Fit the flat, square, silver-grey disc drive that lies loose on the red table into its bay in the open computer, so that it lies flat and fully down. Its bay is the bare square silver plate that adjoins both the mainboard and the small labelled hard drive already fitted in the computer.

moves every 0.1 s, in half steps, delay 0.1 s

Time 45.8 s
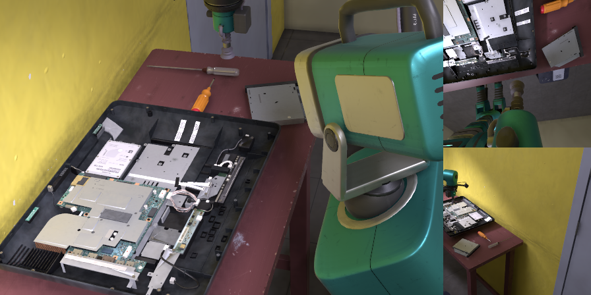C539 R492665512500600500529500596040e564628511

hold
R504506508
R512516518
R522528534
R530538550
R535546562e528572516
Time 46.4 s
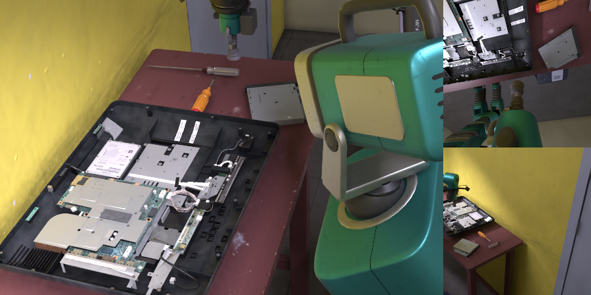C539 R495669518500600500529500596040e567633513

R539552566e528564510
R539556568e532528498
R543560572e528488490
R549562578
R549566578
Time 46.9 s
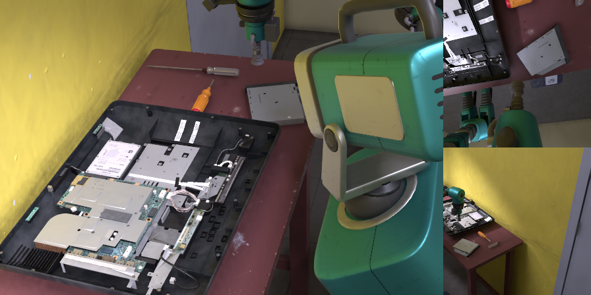C539 R506684537500600500529500596040e575644514

R545566574
R537562562
R528554546
R518546530
R512538520
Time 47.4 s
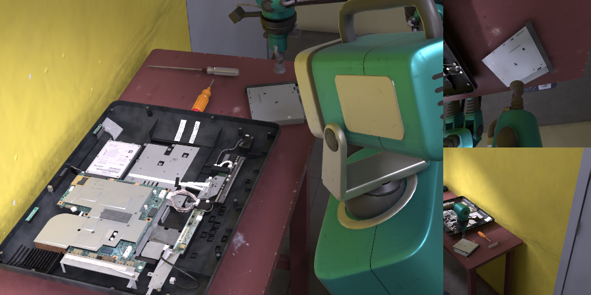C539 R516701554500600500529500596040e576643513

R506526510
R502516502
R500508500
R500504500
hold
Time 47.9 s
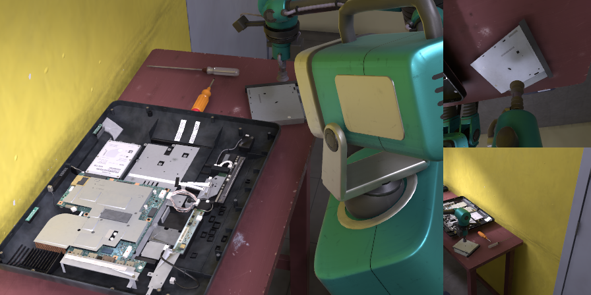C539 R518706556500600500529500596040e576645514

hold
R500514500
R500530500
R500540500
R500544500500500500460
R500540500
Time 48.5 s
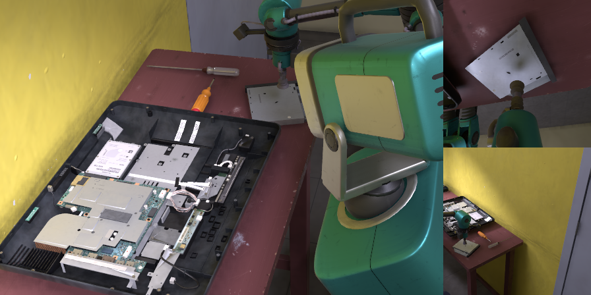C539 R518712556500600500529500596040e575647515

R500530500
R500520500
R500512500
hold
hold
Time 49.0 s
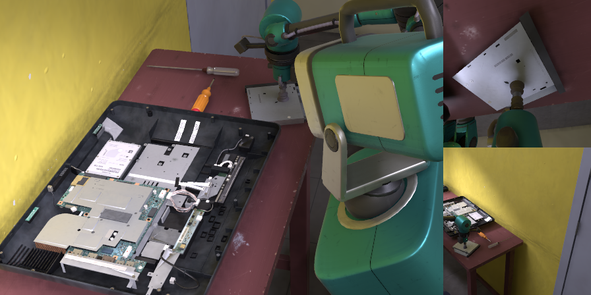C539 R518719556500600500529500596000e574650515

R500494500
R500480498
R496452496
R488432492500504500500
R464428472500512500500
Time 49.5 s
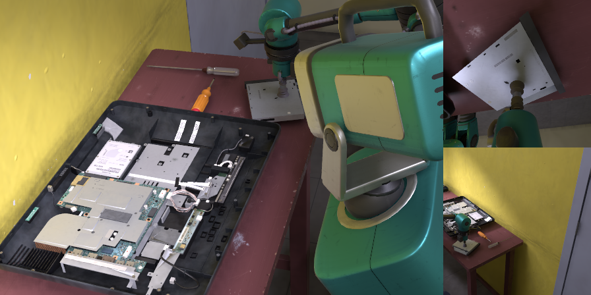C539 R517714555500600500529500596000e574648515

R436440449500518500500
R417466435498520500500
R407488427498520500500
R405500425500522500500e428626509
R403500423500522502500e410606499
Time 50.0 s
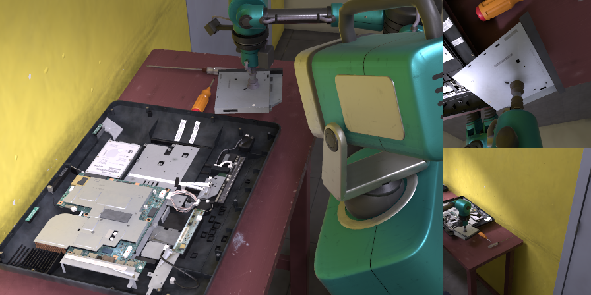C539 R500702541501600500543500590000e568661517

R401500421500520502500e406568493
R405502423500520500500e410528493
R413506431500518500500e422504493
R426512441500516500500e436496491
R444522456e454498492
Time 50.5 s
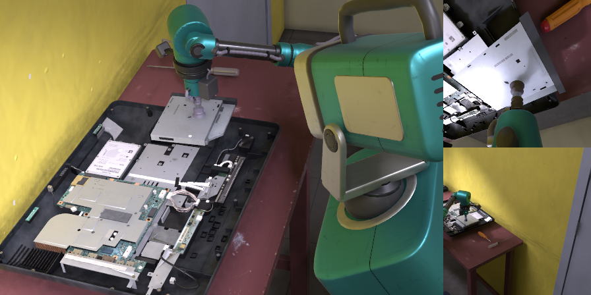C539 R474702521501600500560499580000e544676516

R462528468e470506492
R480528482
R492526494
R498520498
R500510500
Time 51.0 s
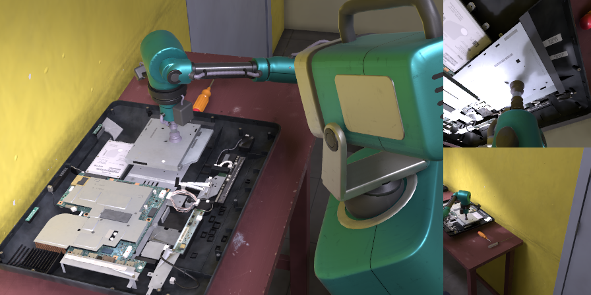C539 R465709513501600500563499578000e536678514

R500504500
hold
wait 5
R500500500
R500504502500502502500
R500506502
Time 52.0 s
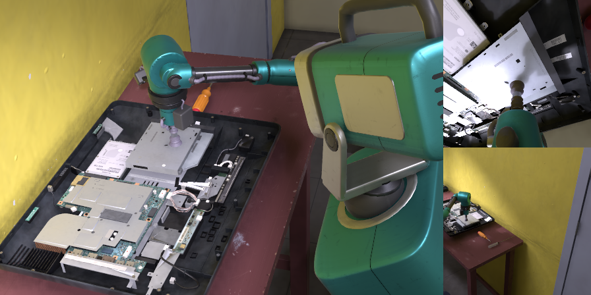C539 R464711513500600500563500578000e536679514

R502506500
R500506500
R500508500
R500508498
R500508500
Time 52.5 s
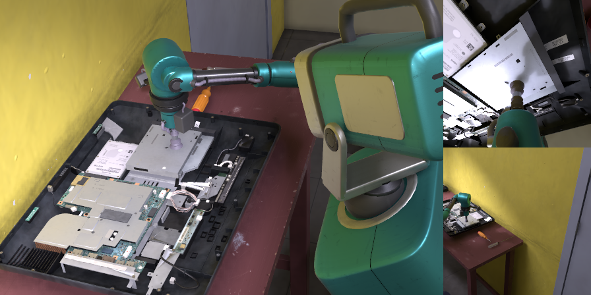C539 R465713513500600500564500577000e537679514

R500508500
R500508500
R500506500
R500506500
R500504500
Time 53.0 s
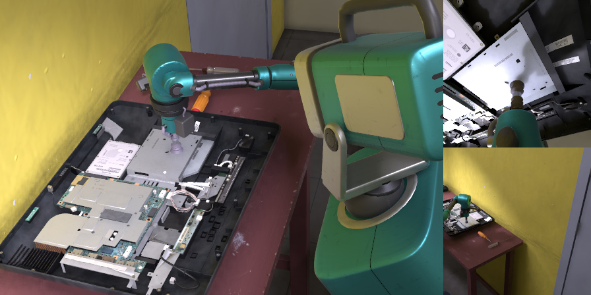C539 R465715513500600500564500577000e537680513

hold
hold
R500504500500500500530
hold
hold
hold
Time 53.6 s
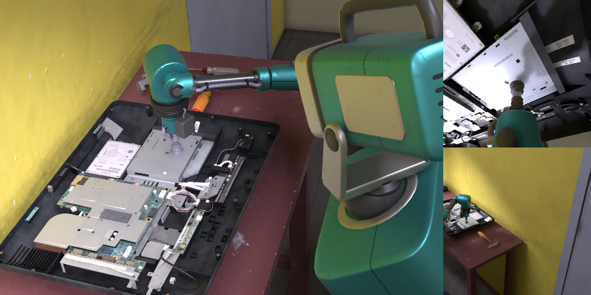C539 R465716513500600500564500577040e537680513

R500500500
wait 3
R500488500
R500474500
R500452500
R500434500
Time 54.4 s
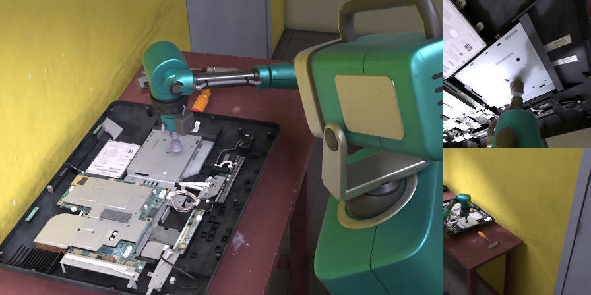C539 R465713513500600500564500577040e537679514

R500426500e488464506
R500428498e492452508
R500446500e494460506
R500466500e494478502
R500484500e500486502
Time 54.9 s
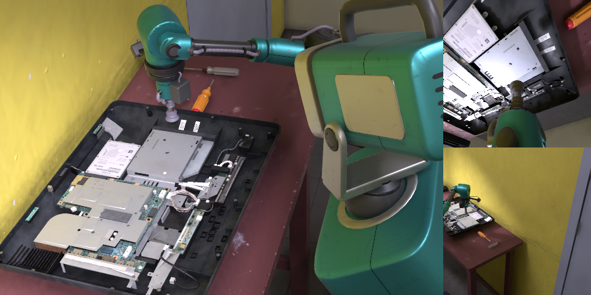C539 R465696513499600500564500577040e535670515

Re498498500
hold
hold
hold
hold
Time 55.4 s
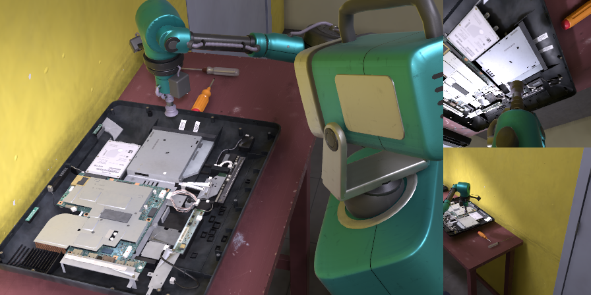C539 R465694513500600500564500577040e534669515

hold
hold
hold
hold
hold
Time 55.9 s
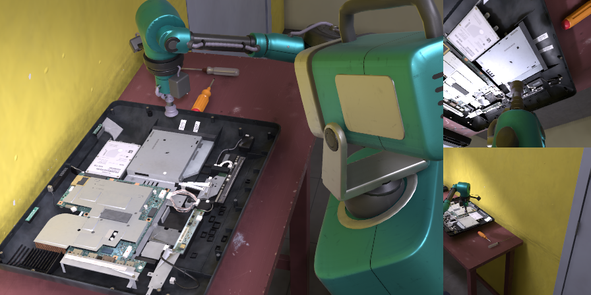C539 R465694513500600500564500577040e534669515

hold
hold
hold
hold
hold
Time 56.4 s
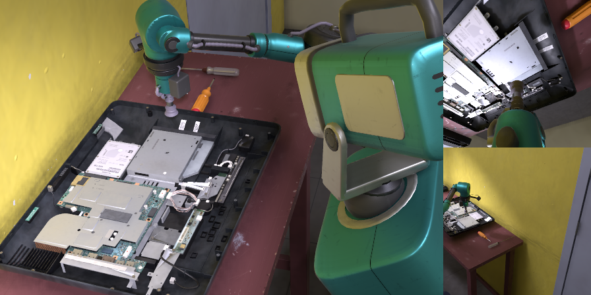C539 R465694513500600500564500577040e534669515

done
